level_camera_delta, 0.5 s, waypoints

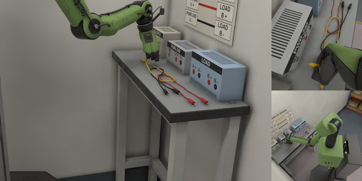R 100 422 1533, 17 76 63, 19 60 -78, 2, tips 18 34 106, 19 57 109, 6 44 66, -10 41 58. Base. Camera 460, 1 36 93, 100 -4 0

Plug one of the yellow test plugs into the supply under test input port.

R531500509503508499498t500502498i501495498m500500501r500500500 B500500500
